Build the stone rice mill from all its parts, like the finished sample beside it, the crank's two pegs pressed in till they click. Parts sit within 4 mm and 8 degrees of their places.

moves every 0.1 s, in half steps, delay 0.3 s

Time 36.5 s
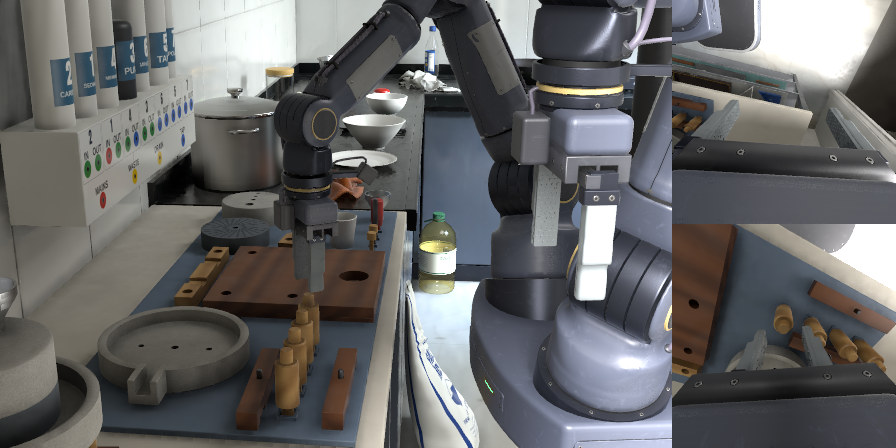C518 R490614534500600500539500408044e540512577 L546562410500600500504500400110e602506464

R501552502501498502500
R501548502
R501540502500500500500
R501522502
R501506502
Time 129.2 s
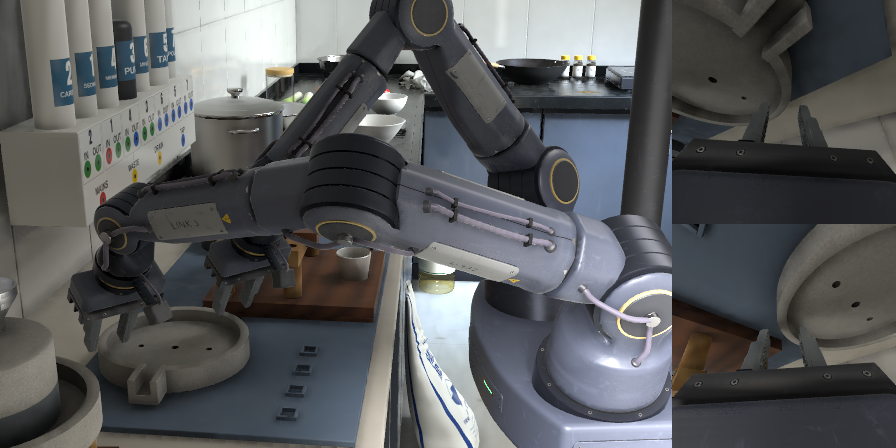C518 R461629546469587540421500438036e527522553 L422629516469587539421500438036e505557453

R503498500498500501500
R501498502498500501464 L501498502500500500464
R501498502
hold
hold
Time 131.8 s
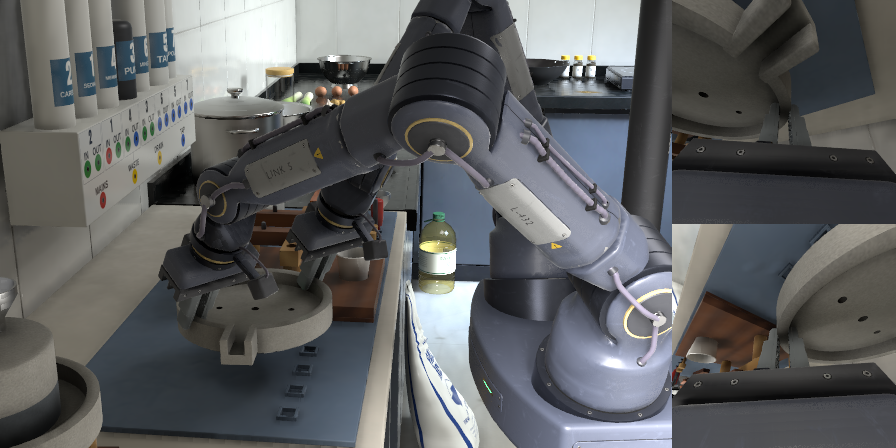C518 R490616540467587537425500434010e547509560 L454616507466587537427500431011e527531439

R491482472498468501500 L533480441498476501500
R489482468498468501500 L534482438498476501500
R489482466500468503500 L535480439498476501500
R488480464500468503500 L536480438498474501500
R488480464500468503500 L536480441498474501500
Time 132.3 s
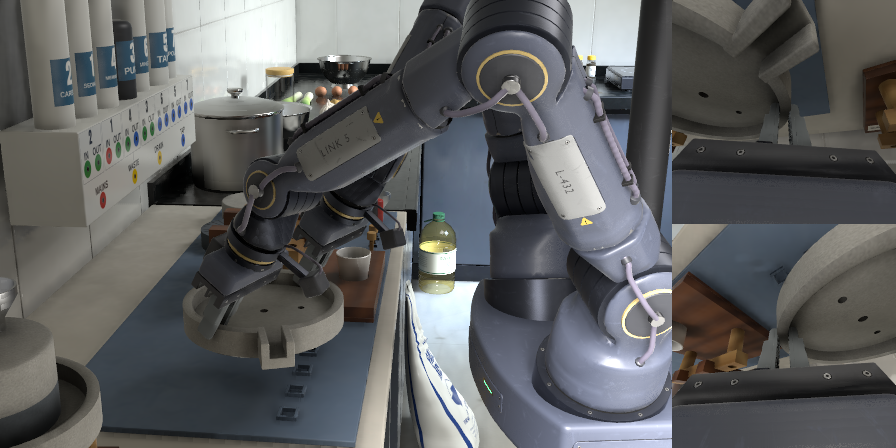C518 R488613534459587527446500416010e549508564 L462613492457587526449500414011e542520440

R485480463500468503500 L536482444498476501500
R486482461498468501500 L538482444498474501500
R486482458498468501500 L540480443499474498500
R486480458498468501500 L540480446497474500500
R485480456500466503500 L539482449498474501500
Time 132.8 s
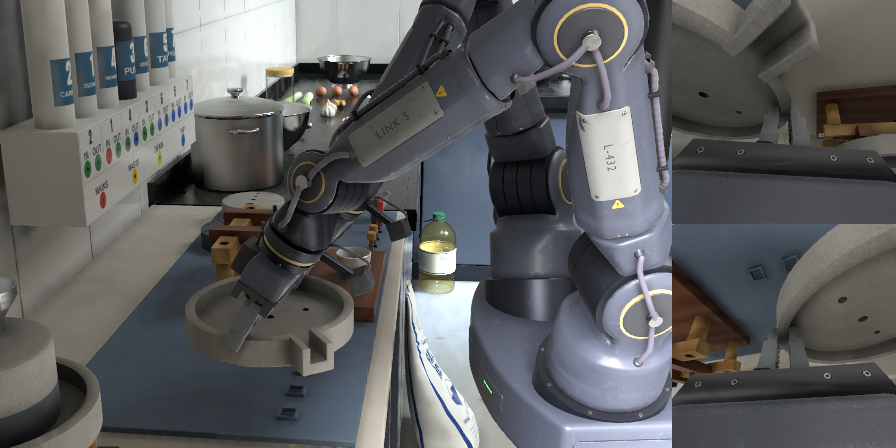C518 R485609524452587515471500404010e548508565 L471610477451586513474500403011e556513441

R485480456500468503500 L540482450498474501500
R487480455498468501500 L540482453497476500500
R486480453498468501500 L541482455499474498500
R483480450498468504500 L541482455498474501500
R485480449498468504500 L540482456498474501500
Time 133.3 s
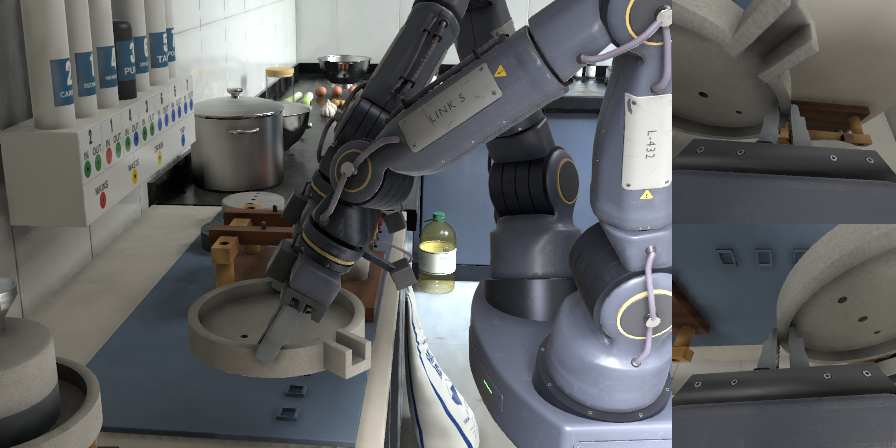C518 R481606512451587501499500400010e546509565 L481606463450586499503500400011e570509442

R486480448498466501500 L541480458499474498500
R485480446498466501500 L540482460499474498500
R485480446498468504500 L539482461498474501500
R487478445498468504500 L540482463498476501500
R487478442498466501500 L541480465499474498500
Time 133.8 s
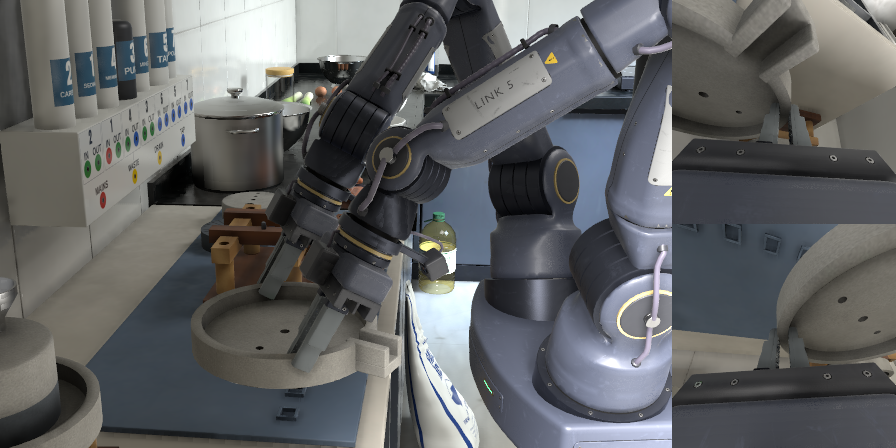C518 R477603498453587487527500404010e540512564 L491603451452587485530500405011e582508442

R487478442498468501500 L538480467499474498500
R489480441497468502500 L536482468500474500500
R489478438497468502500 L538482467500474500500
R491478437497468502500 L537480470499474498500
R490478436497466502500 L536480471499474498500
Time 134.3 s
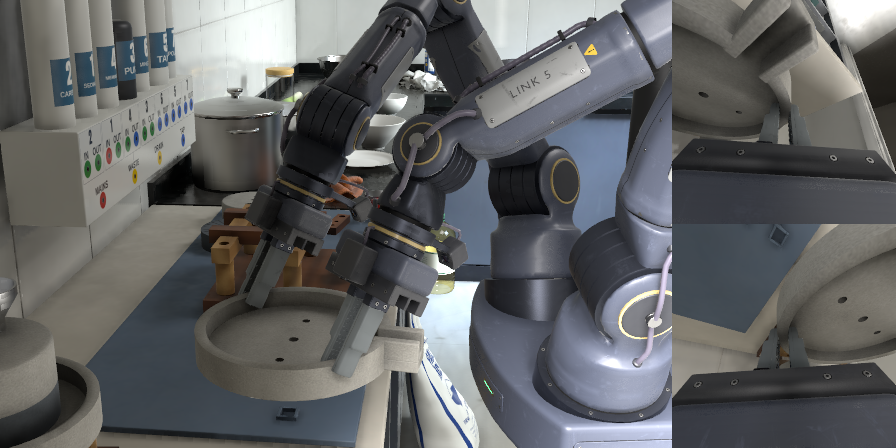C518 R474600483458587474553500415010e533516561 L501600441458587472556500417011e591508443

R491478437497468502500e459538481 L533482473500476500500
R491478434497468502500 L533482473500474500500
R494478435497468502500 L532482476499476498500
R496478434497468502500 L532480476499476498500
R496478438497470502500 L529480479500478500500
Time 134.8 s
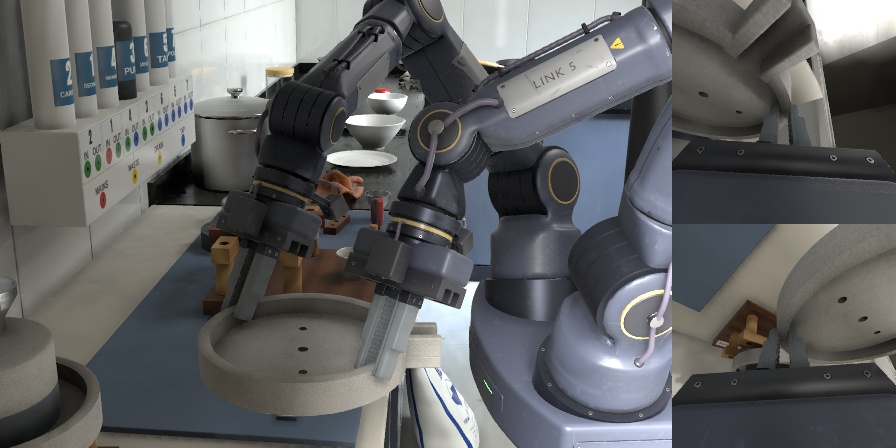C518 R472596465467587464575500433011e523524555 L509597432468587462577500436011e597509444

R496480448497474502500 L524484485500480500500e508498511
R496484471497484502500 L515488494
L507492500499500498500
hold
hold
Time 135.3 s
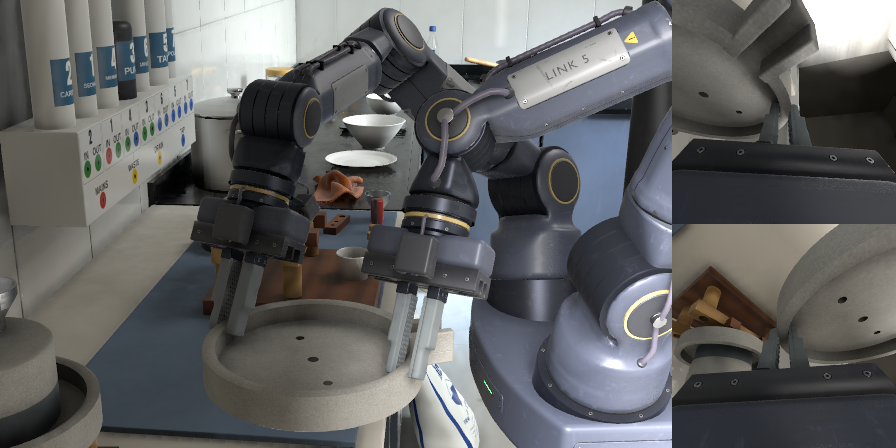C518 R472593448478587457589500454010e517534545 L516594426478587455590500457011e599509446

hold
B500495497
B501487492
B502477486
B503468480
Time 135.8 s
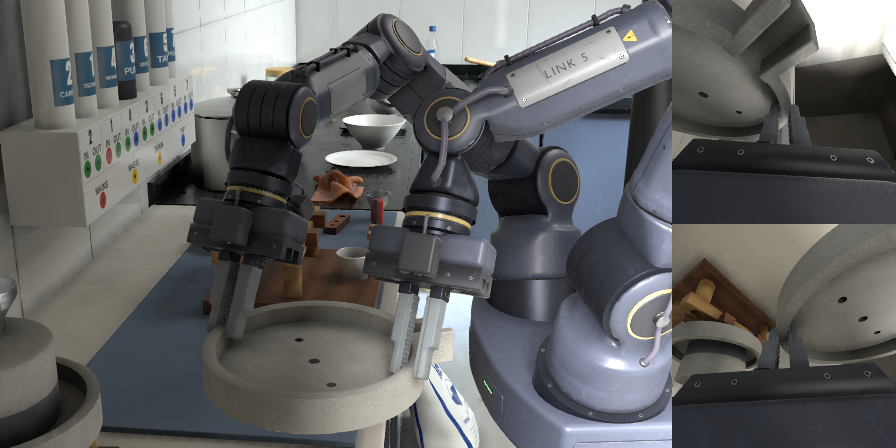C518 R472593447479587456590500456010e517535544 L516594425479587455591500459011e599509446

L503492508 B503460474
B503453470
B503446466
B503441463
B503437460
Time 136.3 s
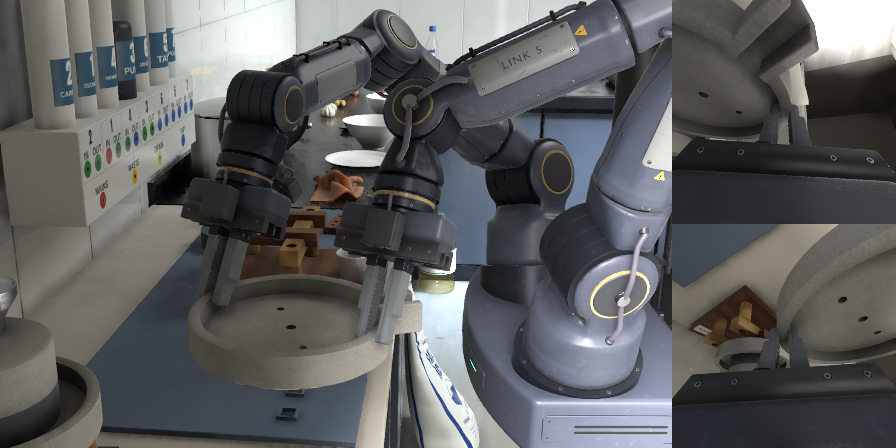C518 R465593472475587458586500450010e517535563 L508594447476587456588500452011e593509460

B503434458
B503433457
B503431456
B503433458
B503434459
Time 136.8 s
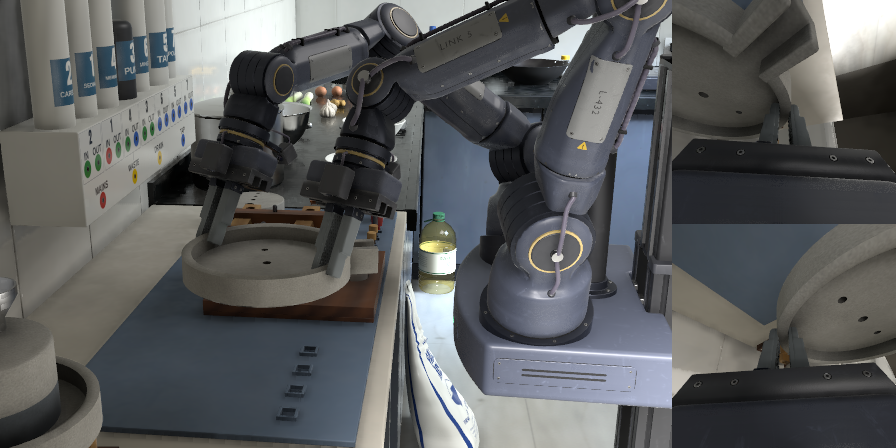C518 R457593526469587462578500437010e522535606 L496593495470587460580500440011e582509493

B503438461
B503444464
B503449467
B503456472
B502464477
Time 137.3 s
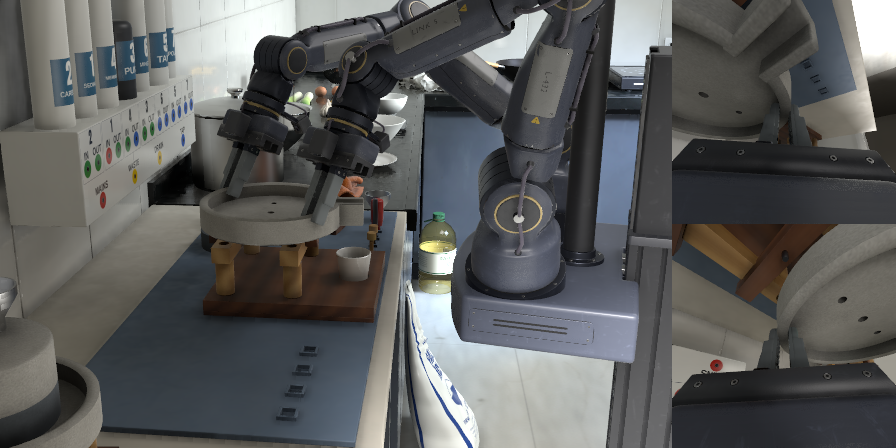C518 R458593583464587467567500426010e534535652 L491593546464587465570500428011e576509532

B502473483
B501482489
B501492495
hold
hold
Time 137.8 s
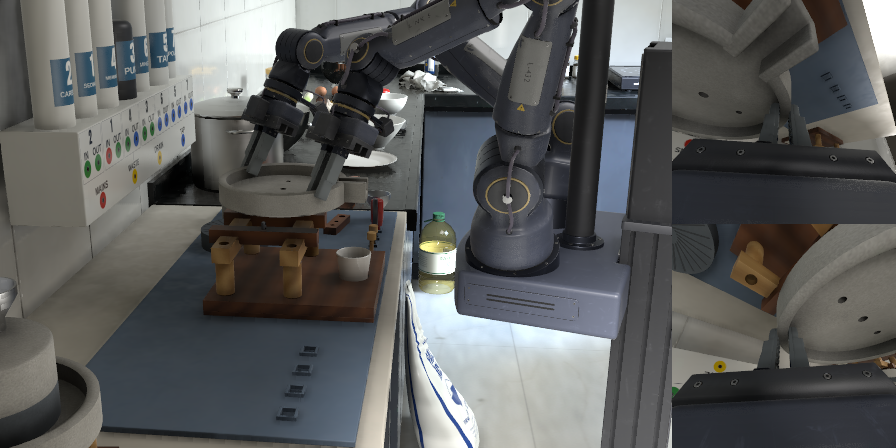C518 R462593615461587470560500420010e545535680 L492593576461587468563500422011e576509556

hold
R499488506
hold
hold
hold
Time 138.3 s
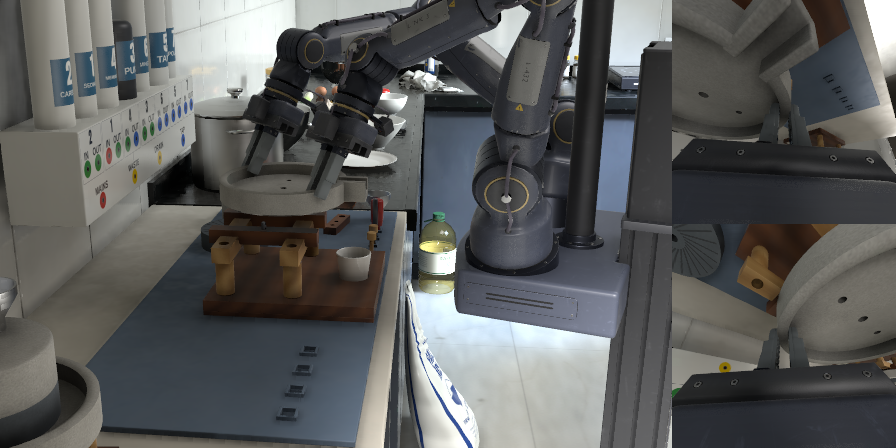C518 R462593616461587471560500420010e546535682 L492594577461587469563500422011e576509558

R485496506498498501500 L488500507500500500500
R467500509 L471502511
R466504511 L470504513
R479502508497498502500 L482504509
R494496505 L496500505501502502500
R501492502498498501500
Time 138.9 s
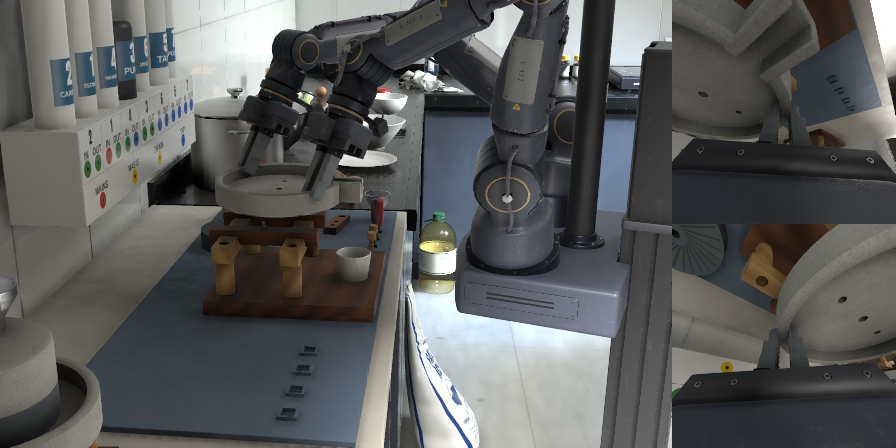C518 R459594617461587471560500420010e544538681 L489595578462587469564500423011e571508559

R504492502
hold
hold
R502496503 L504496502
R504500502497498500500 L504500502
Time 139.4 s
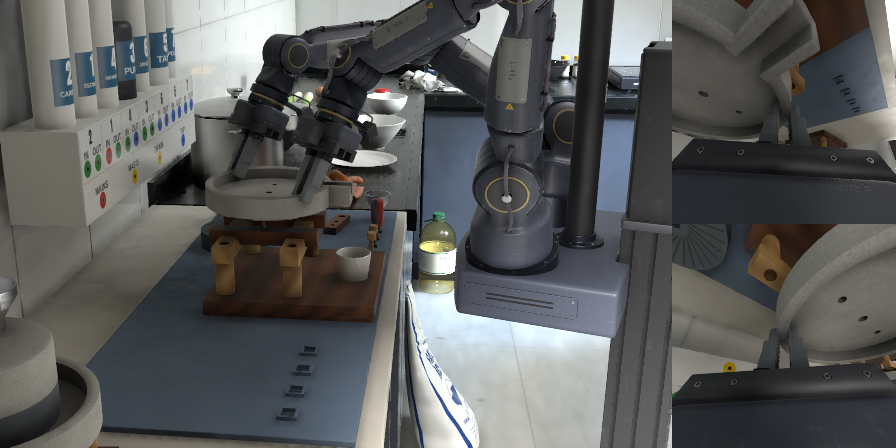C518 R456596618461587470561500421010e543540681 L486596579461587469564501423011e567508560

R504504502 L504502502499502498500
R504504502 L506502501
R504506502497498500500 L506504501
R504508502 L504508502
R502510503 L504512502499504498500
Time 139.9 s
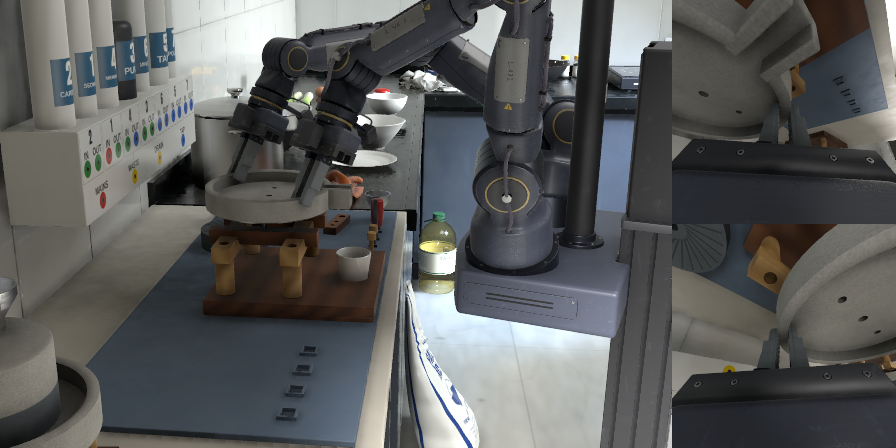C518 R455598618461587470561499421010e542541681 L486598579462587468564500423011e566508560

R504512502 L505510504
R504512502 L507510502
R504512502 L507512502
R504506502500498500500
R504498502
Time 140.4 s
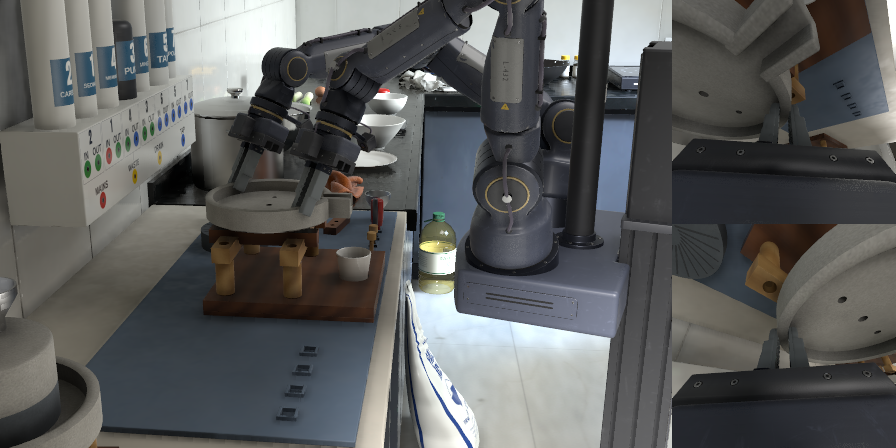C518 R456602618462587469561499421010e542542682 L486601579463587468564499423011e563508561

hold
hold
R503504500499498498525 L503500500498504501525
hold
hold
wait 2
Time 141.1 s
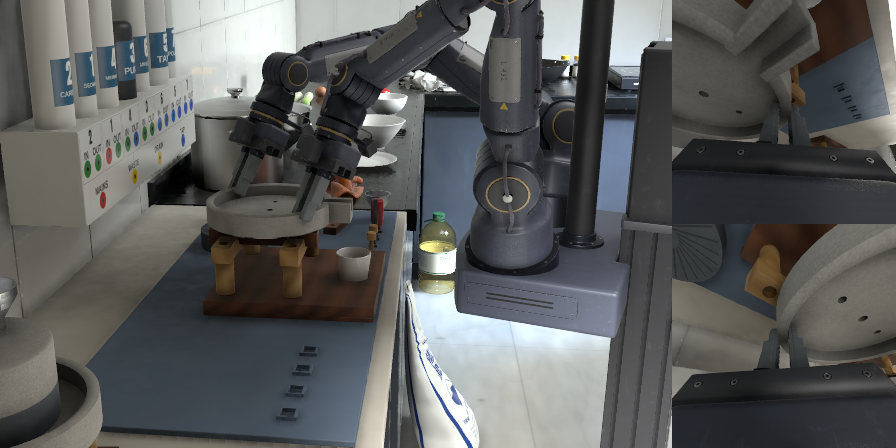C518 R456604618462587469561499421010e541543682 L486604579462587468564500423011e562508561

L504496502500500500500
R504484502 L507484502500500500490
R504458502 L510460503
R513442515500502500500 L527440513
R529448539503502498500 L553436528
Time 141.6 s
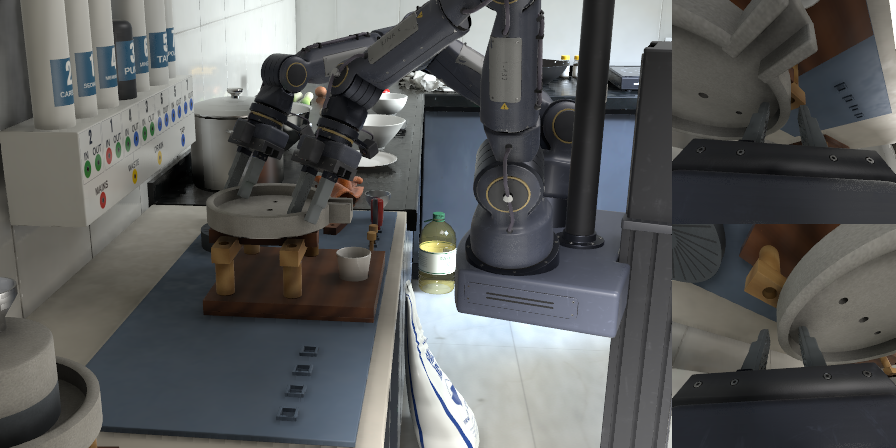C518 R456604618462587469561498421035e541543682 L486604579462587468563499423036e562508561

R544466562505504494500 L567448547500504497500
R554486580506504491500 L565468568501510494500
R557502587507504490500 L550494585501518492500
R559506590507506490500e542470564 L536518595503526488500
R564504590506506488500e545474564 L528532599505530486500
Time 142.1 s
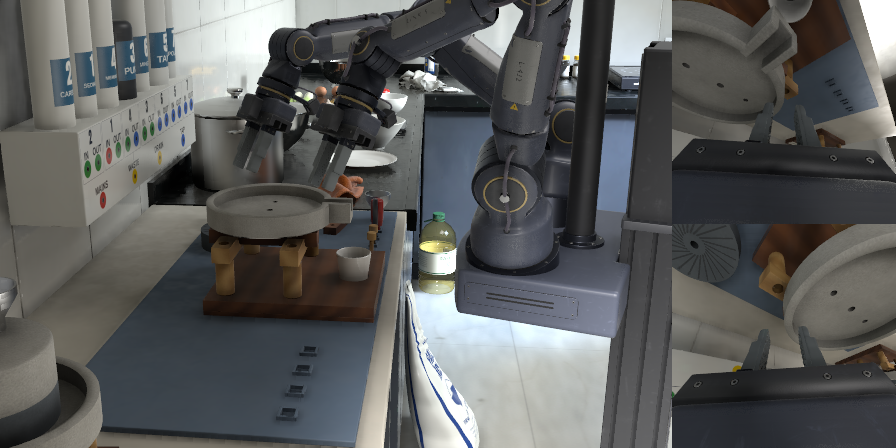C518 R461593625464589471560498420035e546536687 L496590585462587469562499422026e574509557

R565504591506504488500 L526536603505530486500
R563504588507504490500 L525536601505528486500
R560504588507506490500 L524538599506526488500
R561504589507506490500 L524538597504528489500
R563504588507504490500 L524536599504528489500
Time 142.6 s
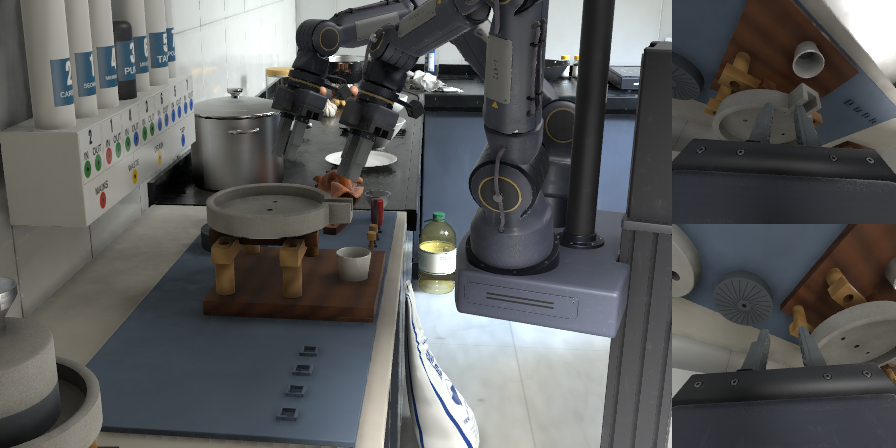C518 R477595649472593478556497417035e559527704 L505595610465591480542496409026e562508560

R561504586506504488500 L524534599506528488500
R561504586506506488500 L524536597506528488500
R563504588509506488500 L525538598503528488500
R564504590509504488500 L526536600503528488500
R561504589507504490500 L522532591504526489500
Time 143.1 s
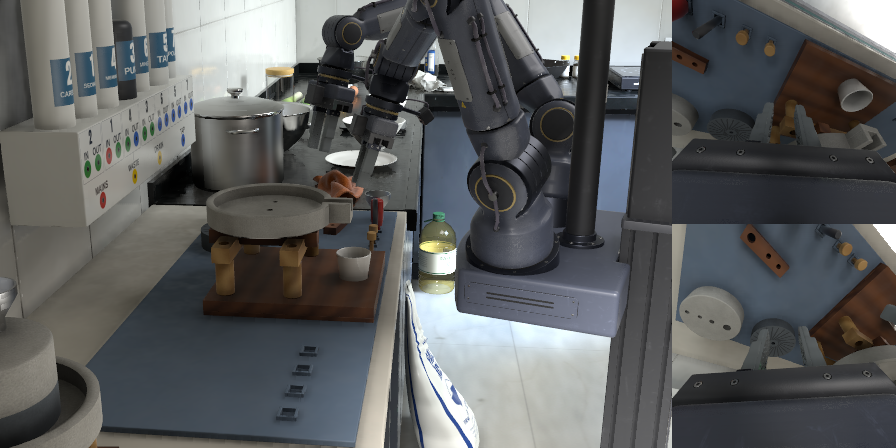C518 R493596673480597485552498414035e574521715 L511605637472596492517497402026e540510575

R561504586507506490500 L519528576506522491500e454530556
R560502585507506490500 L515518551505516494500
R561502586507506490500 L508508521
R563504588507506490500e542496514
R561504586507504490500
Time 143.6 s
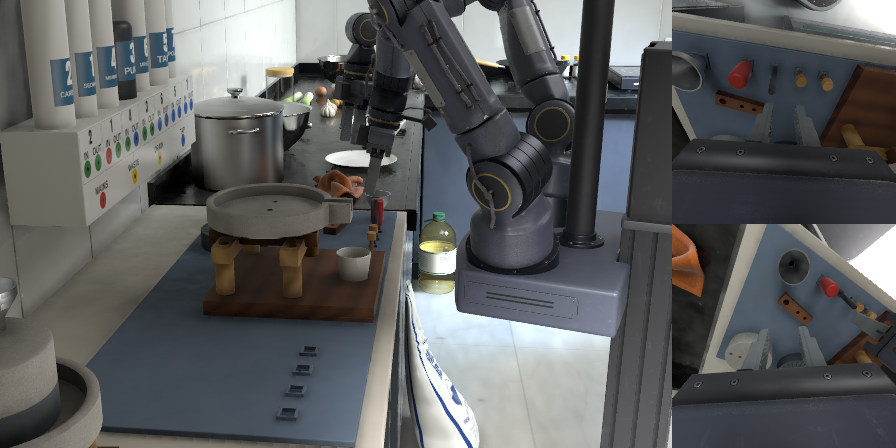C518 R509598698489599492547499412035e589517720 L517615662481598500492499400026e525517594

R557504580506504488500
R549502570507504490500
R537500550505504494500
R518500521
hold
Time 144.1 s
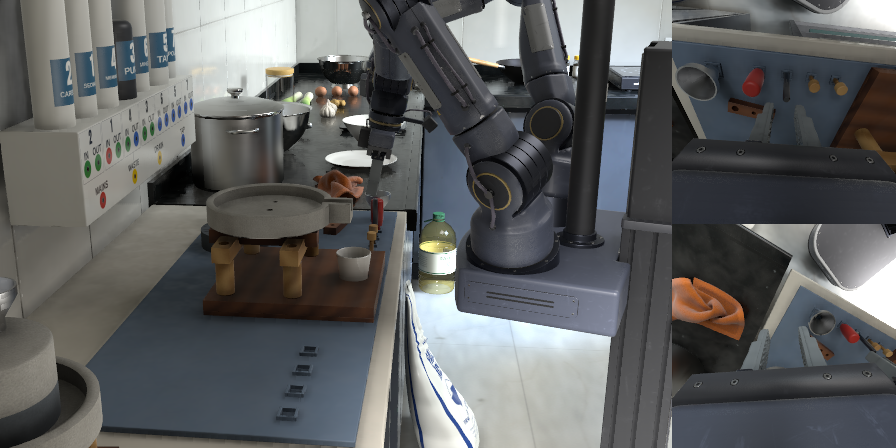C518 R525599721498600498543499410035e601515722 L518616665483598502489500401026e523518596

hold
hold
hold
L505510496498502501500
L508522494
L509534496
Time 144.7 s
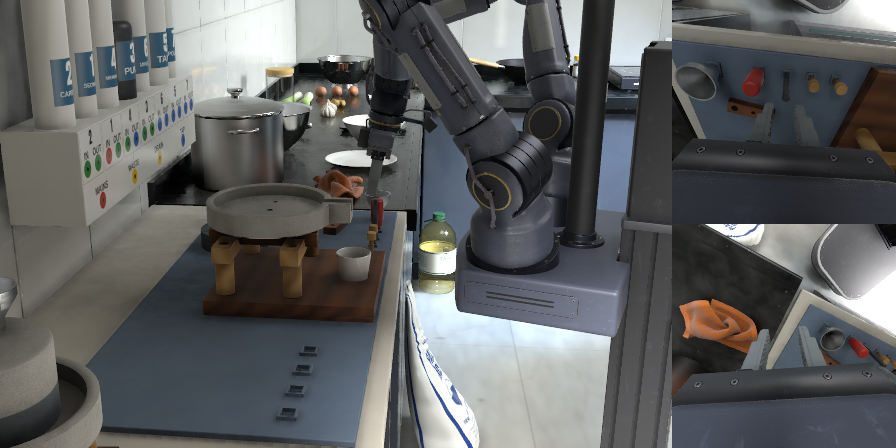C518 R530599728501600501541500409035e604515722 L518616665483598502489500401026e523518596

L504540499
L502540499
L500534497
L500520497
L503506498
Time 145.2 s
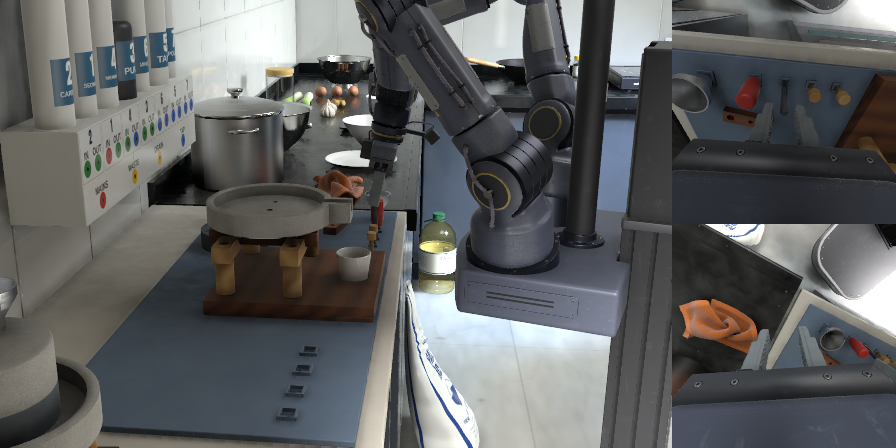C518 R530599728501600501541500409035e604515722 L519623664482598502489500401026e522520600

hold
L502498499500500500474
hold
hold
hold
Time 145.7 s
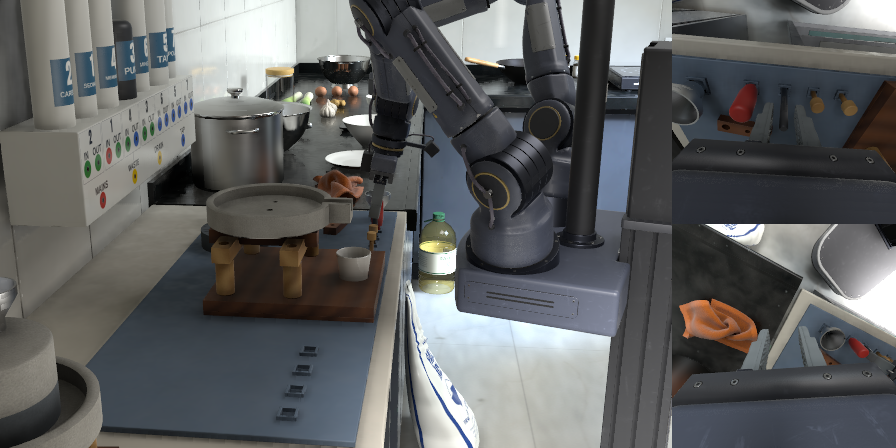C518 R530599728501600501541500409035e604515722 L519628664482598502489500401026e520521603

hold
hold
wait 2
L500470497
L498442494
L493424480e521478445
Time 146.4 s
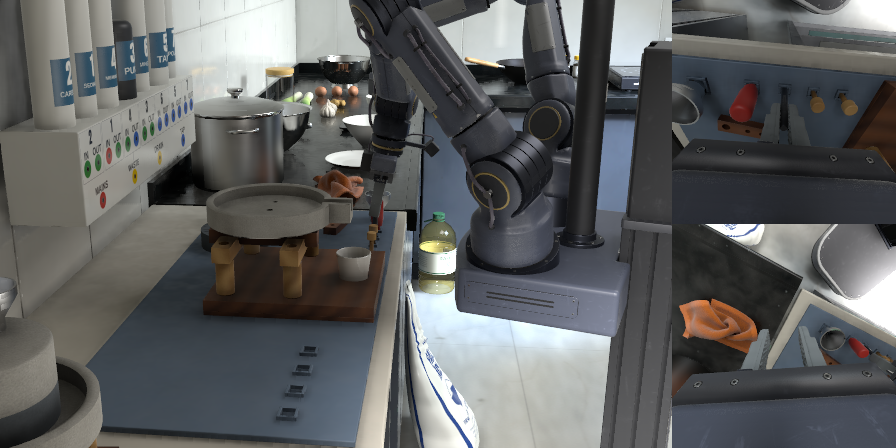C518 R530599728501600501541500409035e604515722 L519628664482598502489500401009e520521603

L484424465
L472430441
L461440424
L456442413
L457444412
